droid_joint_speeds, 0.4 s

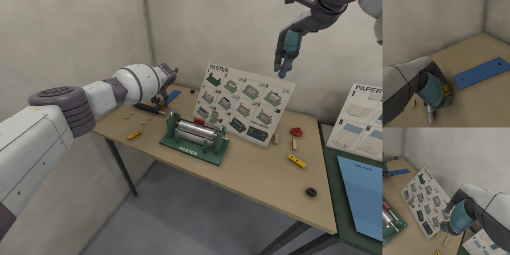R joints 121 49 -68 106 67 -90 52, 775 -201 1166, -1 0 -100, 100 0 -1, 15, tips 21 33 153, 23 83 155, 9 54 93. L joints 109 25 -87 49 51 -78 108, 1024 305 830, 17 -16 -97, -28 -95 10, 24, tips 21 -27 153, 22 -89 155, 8 -54 93. Torso joints 400. Base. Head 8 41. Camera 232 12 1358, 75 11 -66, 14 -99 0

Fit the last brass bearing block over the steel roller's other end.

[0.00, 0.00, 0.00, 0.00, 0.00, 0.00, 0.00, 0.87, 0.000, 0.000, 0.000, 0.000, 0.000, 0.000, 0.000, 0.000, 0.000, 0.00, 0.00, 0.00, 0.00, 0.00, 0.00, 0.00, 0.90, 0.000, -0.016, 0.000, 0.003, 0.019, 0.000, 0.000, 0.000, 0.000, 0.000, 0.000, 0.000, 0.000, 0.00, 0.00]
